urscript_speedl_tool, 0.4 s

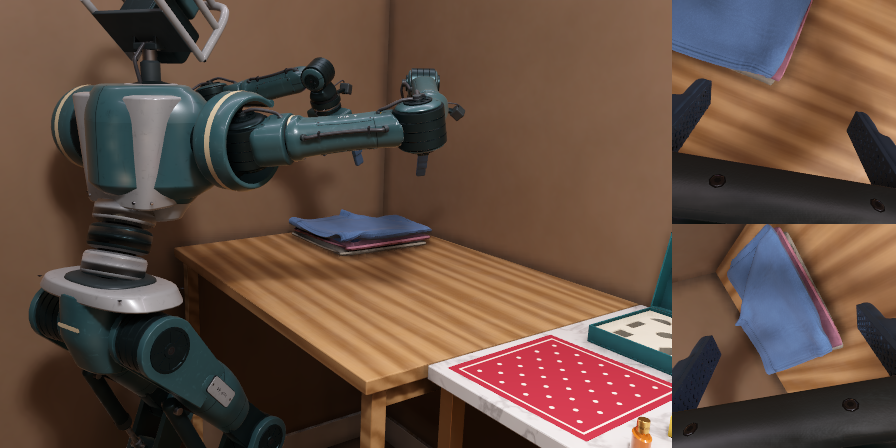R 192 186 1551, 4 78 62, 13 61 -78, 110. L 16 196 1573, 27 90 35, 67 9 -74, 110. Base. Camera 1227, 0 23 97, 100 -2 0

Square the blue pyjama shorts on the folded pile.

halt
